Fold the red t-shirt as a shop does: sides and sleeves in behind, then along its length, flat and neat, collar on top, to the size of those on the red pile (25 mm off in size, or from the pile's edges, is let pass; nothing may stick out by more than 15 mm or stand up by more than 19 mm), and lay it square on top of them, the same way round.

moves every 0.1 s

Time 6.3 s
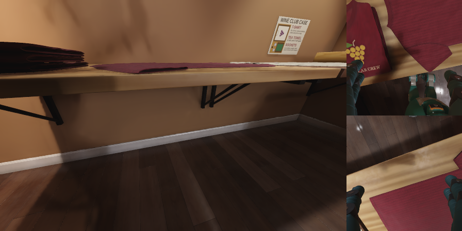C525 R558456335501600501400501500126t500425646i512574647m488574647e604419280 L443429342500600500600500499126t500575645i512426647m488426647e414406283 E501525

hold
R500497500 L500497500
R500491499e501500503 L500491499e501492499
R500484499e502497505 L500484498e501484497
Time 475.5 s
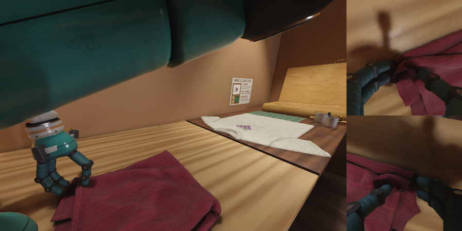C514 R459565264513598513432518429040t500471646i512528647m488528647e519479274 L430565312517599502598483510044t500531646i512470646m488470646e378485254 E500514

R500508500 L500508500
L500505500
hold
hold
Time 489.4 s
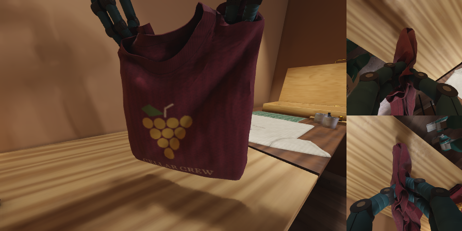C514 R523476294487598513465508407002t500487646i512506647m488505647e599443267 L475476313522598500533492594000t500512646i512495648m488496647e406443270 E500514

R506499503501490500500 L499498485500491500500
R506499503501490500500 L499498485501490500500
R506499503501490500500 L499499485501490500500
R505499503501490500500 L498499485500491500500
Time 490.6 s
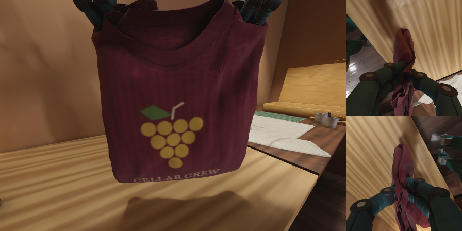C514 R528475297483598510500511401001t500487646i512506647m488505647e603447267 L473475297521597510500489599000t500512646i512495647m488496647e396439262 E500514

L500500500
hold
R500500500
hold
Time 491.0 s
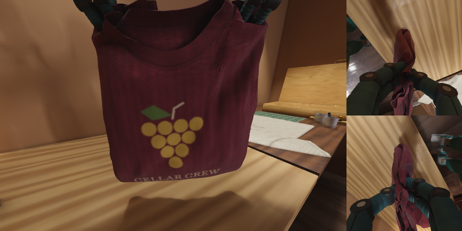C514 R527475297483598510500510401001t500487646i512506647m488505647e603446267 L473475297521597510500489599000t500512646i512495647m488496647e396439262 E500514

hold
hold
hold
hold
hold
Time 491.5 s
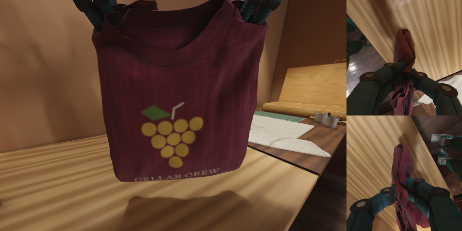C514 R527475297483598510500510401001t500487646i512506647m488505647e603446267 L473475297521597510500489599000t500512646i512495647m488496647e396439262 E500514

hold
hold
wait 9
B499502502
B496506506
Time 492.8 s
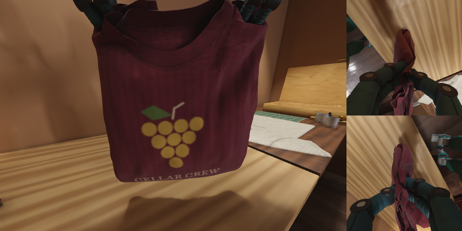C514 R527475297483598510500510401001t500487646i512506647m488505647e603446266 L473475297521597510500490599000t500512646i512495647m488496647e396439262 E500514

B493510511
B491514516
B488518521
B485522524
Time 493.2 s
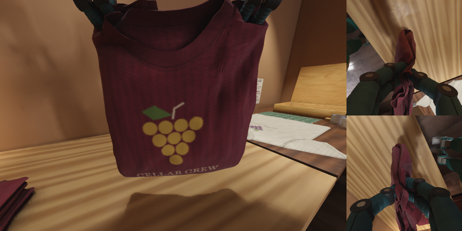C514 R527475297483598510500510401001t500487646i512506647m488505647e604446266 L473475297521597510500490599000t500512646i512495647m488496647e398439263 E500514

B483526528
B481529531
B479531535
B477533537
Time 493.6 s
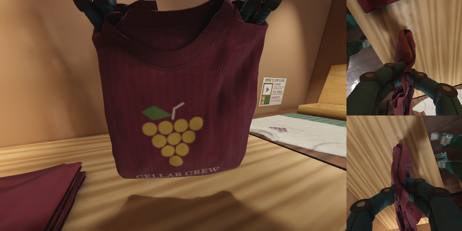C514 R527475297483598510500510401001t500487646i512506647m488505647e605446266 L473475297521597510500490599000t500512646i512495647m488496647e399439264 E500514

B476534539
Li500523487 B475536540
B475537540
B475536540
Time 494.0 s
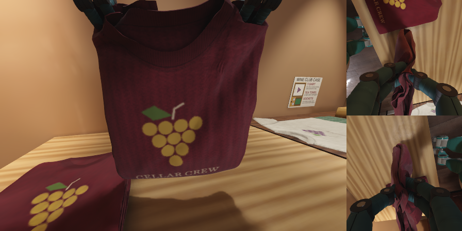C514 R527475297483598510500510401001t500487646i512506647m488505647e606446266 L473475297521597510500489599000t500512646i512495647m488496647e399439264 E500514

B475536541
B475535540
B476534538
B478532535
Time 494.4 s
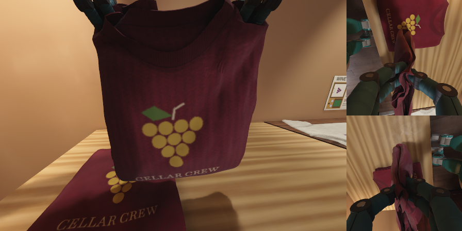C514 R527475297483598510500510401001t500487646i512506647m488505647e605446266 L473475297521597510500489599000t500512646i512496647m488496647e399439264 E500514

B480530533
B482527530
B484523527
B486520522
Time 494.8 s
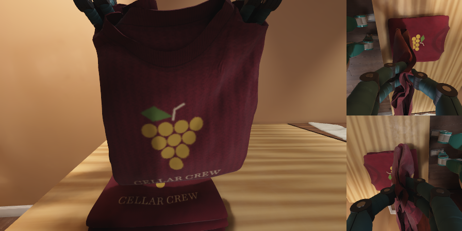C514 R527475297483598510500510401001t500487646i512506647m488505647e605446267 L473475297521597510500489599000t500512646i512496647m488496647e398439263 E500514

B489517518
B492513514
B495508509
B498504504
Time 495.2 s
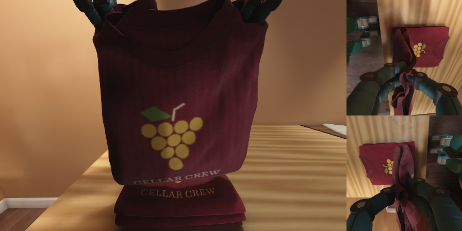C514 R527475297483598510500510401001t500487646i512506647m488505647e603446267 L473475297521597510500489599000t500512646i512496647m488496647e397439262 E500514

hold
hold
hold
hold
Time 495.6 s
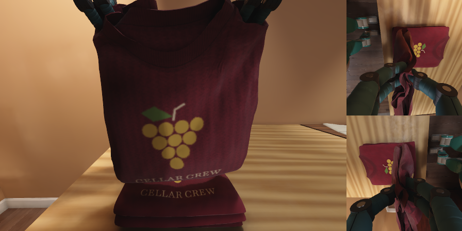C514 R527475297483598510500510401001t500487646i512506647m488505647e602446267 L473475297521597510500489599000t500512646i512496647m488496647e396439262 E500514

hold
L500500500
E500512
E500538
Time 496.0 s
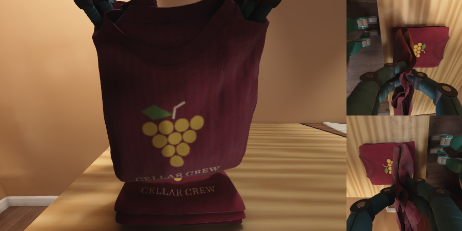C515 R527474297483598510500510401001t500487646i512506647m488505647e603446267 L473474297521597510500489599000t500512646i512496647m488496647e396438262 E500515

E500569
E500591
E500593
R500500500 E500573
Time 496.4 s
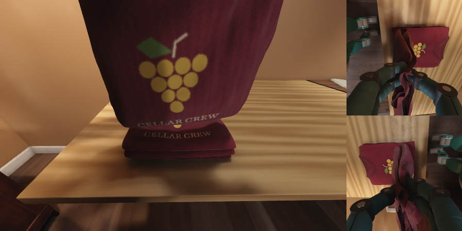C536 R528465298483598510500510401001t500487646i512506647m488505647e603436268 L474465299521597510500489599000t500512646i512496647m488496647e396429263 E500536

hold
hold
hold
hold
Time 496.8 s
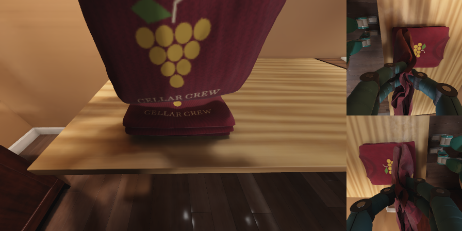C542 R528462299483598510499510401001t500487646i512506647m488505647e603434269 L474463300521597510501489599000t500512646i512496647m488496647e396426264 E500542

hold
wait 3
L500500499
R501501497 L500500497
R501501494 L501500494
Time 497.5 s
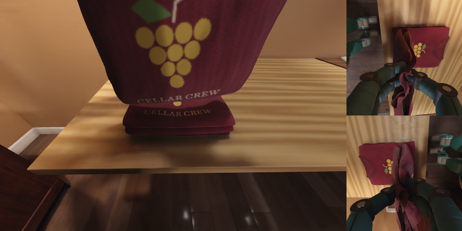C542 R528463299483598510499510401001t500487646i512506647m488505647e603434268 L474463299521597510501490599000t500512646i512496647m488496647e396426264 E500542

R501502491 L501501491
R501504489 L501502490
R501505489 L501503489
R502506489 L501505489
